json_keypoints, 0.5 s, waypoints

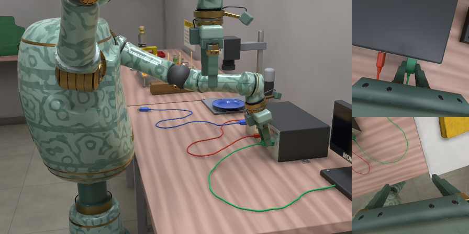R 351 -322 369, 0 0 -100, 0 -100 0, 110. L 592 -4 65, 30 4 -95, 13 -99 0, 24. Base. Camera 213 -1271 591, 6 95 -32, 100 -7 -2
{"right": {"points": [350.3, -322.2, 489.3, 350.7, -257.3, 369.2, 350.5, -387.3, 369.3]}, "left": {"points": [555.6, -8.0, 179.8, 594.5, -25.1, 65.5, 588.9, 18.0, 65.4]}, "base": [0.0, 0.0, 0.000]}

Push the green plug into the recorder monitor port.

{"right": {"points": [349.5, -322.0, 489.5, 350.1, -257.2, 369.5, 349.8, -387.2, 369.6]}, "left": {"points": [555.4, -8.7, 180.3, 595.1, -32.6, 66.0, 587.6, 24.4, 65.9]}}
